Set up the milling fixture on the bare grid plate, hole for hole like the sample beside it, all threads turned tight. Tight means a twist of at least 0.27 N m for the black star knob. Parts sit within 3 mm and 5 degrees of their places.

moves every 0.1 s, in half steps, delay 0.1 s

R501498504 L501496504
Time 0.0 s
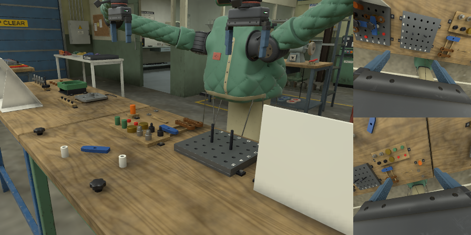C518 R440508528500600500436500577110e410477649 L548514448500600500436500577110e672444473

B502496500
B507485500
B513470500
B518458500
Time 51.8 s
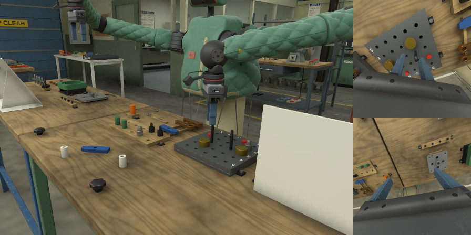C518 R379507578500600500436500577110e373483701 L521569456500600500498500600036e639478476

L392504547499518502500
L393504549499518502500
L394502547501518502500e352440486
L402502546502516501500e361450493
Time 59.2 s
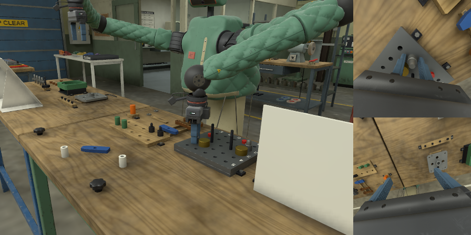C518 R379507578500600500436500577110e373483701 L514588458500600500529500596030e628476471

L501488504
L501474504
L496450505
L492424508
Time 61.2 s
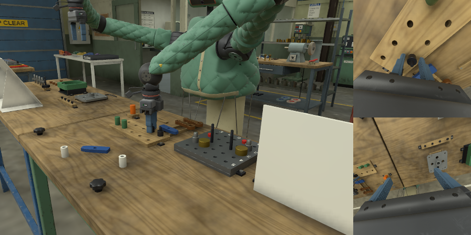C518 R379507579500600500436500577110e373483701 L474589487500600500529500596036e576461469

hold
hold
hold
L504498501
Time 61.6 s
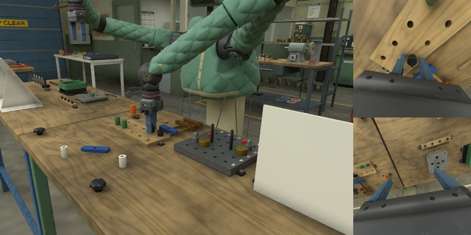C518 R379507578500600500436500577110e373483701 L473589487500600500529500596036e576461468

L504498499
hold
hold
hold
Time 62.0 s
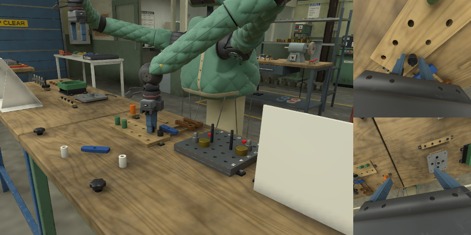C518 R379507578500600500436500577110e373483701 L474589487500600500529500596036e577461468

L501498502500500500464
hold
hold
hold
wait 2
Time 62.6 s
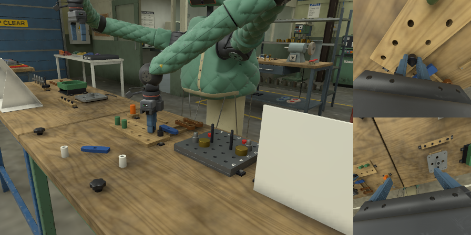C518 R379507578500600500436500577110e373483701 L474590487500600500529500596023e577461468

L502490501
L502478501
L504458499
L512436493
L526424482
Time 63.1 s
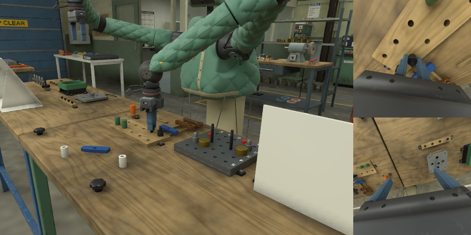C518 R379507578500600500436500577110e373483701 L474584486500600500529500596023e581458469

L547428463
L566444448
L578464436
L584478430
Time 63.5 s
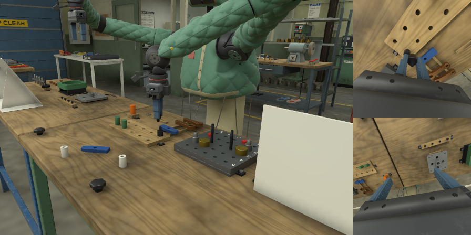C518 R379507579500600500436500577110e373483701 L485572479499600500529500596023e601458471

L584490428
L586496428e587546501
L586496430e584552503
L585498432
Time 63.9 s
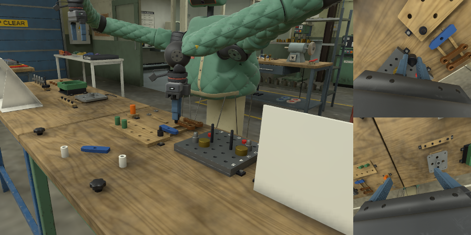C518 R379507578500600500436500577110e373483701 L502570464499600500529500596023e622468472

L586496430
L583504434
L578516434
L567532444
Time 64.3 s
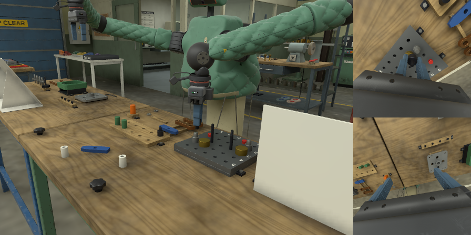C518 R379507578500600500436500577110e373483701 L519571450499600500530500596023e641480476

L547546463
L526546480
L512536495
L504522501
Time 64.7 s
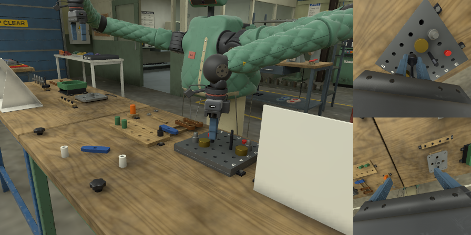C518 R379507578500600500436500577110e373483701 L528580443500600500529500596023e644486476

hold
hold
hold
hold
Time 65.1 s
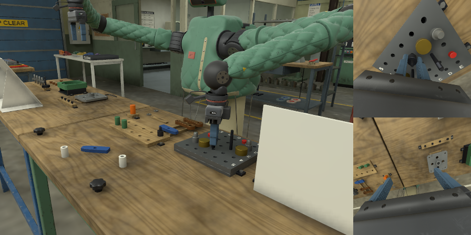C518 R379507578500600500436500577110e373483701 L528583443500600500529500596023e644486476

hold
L499494504
hold
L501494504
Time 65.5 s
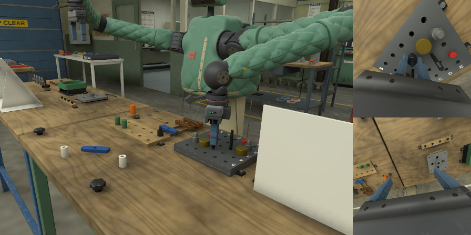C518 R379507578500600500436500577110e373483701 L528583443500600500529500596023e644486476

hold
hold
hold
L503496503
L504500501
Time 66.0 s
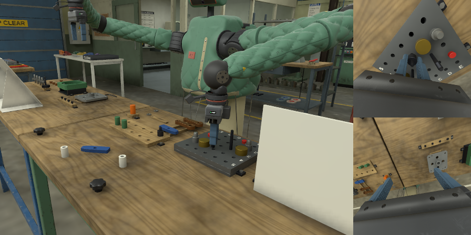C518 R379507578500600500436500577110e373483701 L528583443500600500529500596023e644486476

L504504501
L503506503
L501506502
L501508502
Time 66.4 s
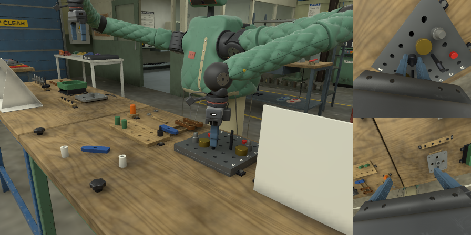C518 R379507578500600500436500577110e373483701 L528585443500600500529500596023e644486476

L501508502e480498490
L501508502e480498490
L503506503e479492492
L501502502
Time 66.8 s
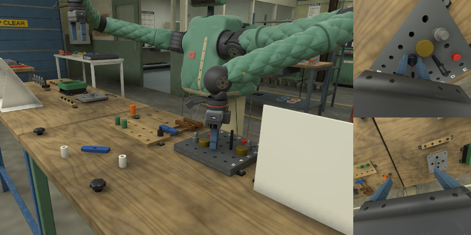C518 R379507578500600500436500577110e373483701 L528587443500600500529500596023e643487476

hold
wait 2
L501496502500500500510
L501496502500500500507
hold
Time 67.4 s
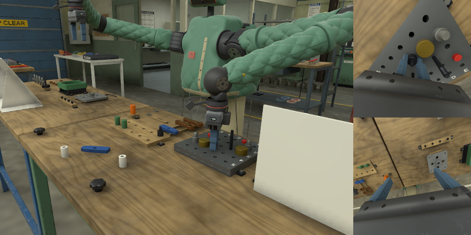C518 R379507578500600500436500577110e373483701 L528588443500600500529500596023e643487475

hold
L503492505
L503480505
L501462504
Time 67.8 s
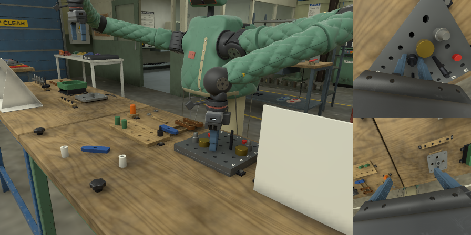C518 R379507578500600500436500577110e373483701 L528587443500600500529500596030e644487476

L496436507
L486418515500496500500
L464416532500488500500
L443434549500480500506
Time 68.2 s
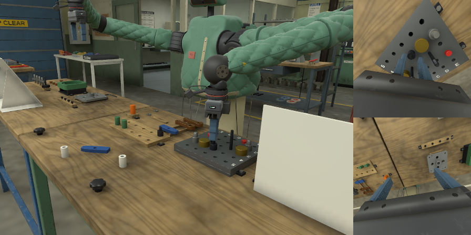C518 R379507578500600500436500577110e373483701 L526574445499600500527500596030e643483477

L424460564500474500500e407422483
L414480572501470498500e391424480
L409494574500470500500
L411504573500470500500
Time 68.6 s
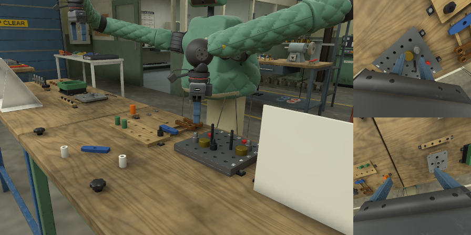C518 R379507578500600500436500577110e373483701 L510567457500600500509500600036e625468473

L413512574499470502500
L413524574499470502500
L421542567501472502500
L435560555502478501500
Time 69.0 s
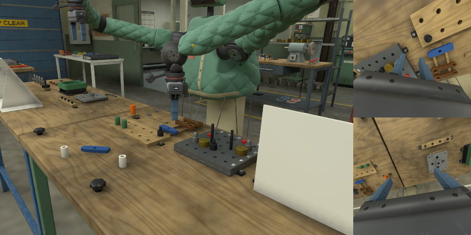C518 R379507578500600500436500577110e373483701 L491572471500600499488501599036e602458471

L457572536500486500500
L478570519499492502500
L496552507
L502530501
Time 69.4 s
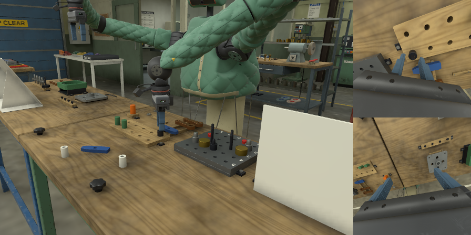C518 R379508578500600500436500577110e373483701 L483586477501600500478500598036e588460469

L504512501
L502502501
hold
hold
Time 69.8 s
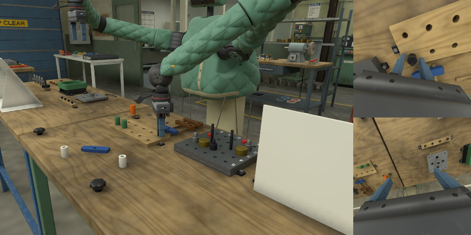C518 R379507578500600500436500577110e373483701 L483589477500600500478500598036e587461469

hold
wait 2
L502498501
hold
hold
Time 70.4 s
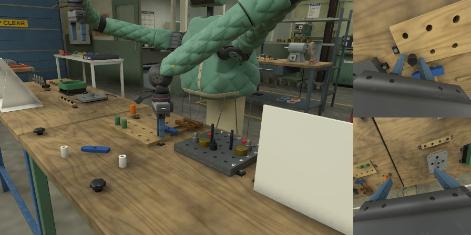C518 R379507578500600500436500577110e373483701 L483589477500600500478500598036e587461469

L501496502500500500464
hold
hold
hold
hold
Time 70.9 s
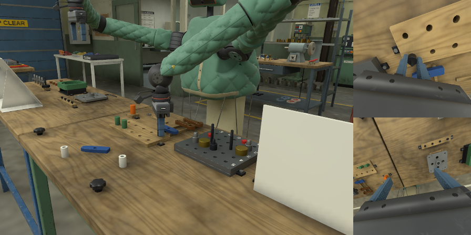C518 R379507578500600500436500577110e373483701 L483589477500600500478500598023e587461469

L502490501
L502476501
L507454496e512496501
L518434488e532492505
L540432469
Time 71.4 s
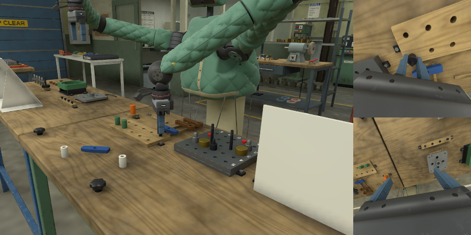C518 R379507578500600500436500577110e373483701 L484584476500600500478500598023e593459470

L561442451
L580462435
L587478426
L587486424
